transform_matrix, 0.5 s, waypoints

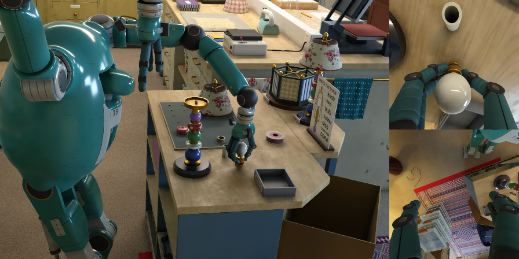R 308 -315 1248, 0 0 -100, 0 100 0, 126, tips 0 -75 146, 12 74 147, -12 74 147. L 559 162 798, 0 0 -100, 81 58 0, 21, tips 0 20 145, 12 -19 146, -12 -19 146. Base. Camera 531 -1464 1651, -8 90 -42, 99 12 6
right matrix: -1.000 0.000 0.003 0.308 0.000 1.000 -0.001 -0.315 -0.003 -0.001 -1.000 1.248; gripper: 0.126; thumb: 0.000 -0.075 0.146; index: 0.012 0.074 0.147; middle: -0.012 0.074 0.147
left matrix: -0.584 0.812 -0.004 0.559 0.812 0.584 0.004 0.162 0.006 -0.001 -1.000 0.798; gripper: 0.021; thumb: 0.000 0.020 0.145; index: 0.012 -0.019 0.146; middle: -0.012 -0.019 0.146
base: 0.000 0.000 0.000

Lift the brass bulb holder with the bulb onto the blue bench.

right matrix: -1.000 0.000 0.004 0.308 0.000 1.000 -0.002 -0.315 -0.004 -0.002 -1.000 1.248
left matrix: -0.584 0.812 -0.004 0.560 0.812 0.584 0.004 0.162 0.006 -0.001 -1.000 0.791; gripper: 0.007; thumb: 0.000 0.002 0.138; index: 0.012 -0.006 0.142; middle: -0.012 -0.005 0.141
